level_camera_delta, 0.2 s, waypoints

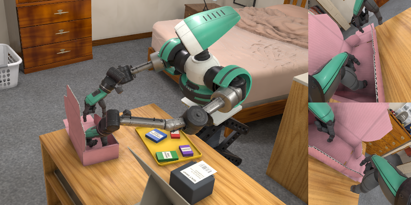R -214 857 1352, 1 100 0, -90 0 -44, 50, tips 15 3 125, 15 91 126, 6 43 74, -10 40 66, -21 39 59. L -174 880 1155, 1 100 3, 79 1 -61, 37, tips 15 -11 124, 15 -83 125, 6 -43 75, -10 -40 67, -22 -39 59. Base. Camera 1717, 3 49 87, 100 -7 0

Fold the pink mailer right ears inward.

R468512475500500500499t500500500i500501500m500500500r500499499l501499499 L500520500501500499485t504493500i501500500m500500500r500500500l500500500 B500500500
